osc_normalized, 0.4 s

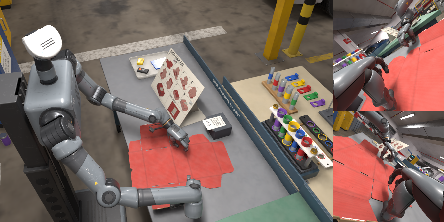R 580 -271 32, 10 32 -94, 29 90 33, 30, tips 17 14 108, 27 78 109, 6 44 75, -13 41 66. L 597 -27 45, 26 -31 -91, -57 72 -40, 29, tips 17 -15 108, 27 -78 109, 6 -44 75, -13 -40 66. Base. Camera 327 -996 1353, 13 69 -71, 98 -19 0

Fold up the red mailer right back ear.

[0.008, 0.031, -0.068, 0.000, 0.001, -0.014, 0.37, 0.000, 0.000, 0.000, 0.000, 0.000, 0.000, 0.000, 0.000, 0.000, 0.000, 0.000, 0.000, 0.028, -0.022, -0.102, -0.016, -0.017, 0.122, 0.40, 0.000, 0.000, 0.000, 0.000, 0.000, 0.000, 0.000, 0.000, 0.000, 0.000, 0.000, 0.000, 0.000, 0.000, 0.000]
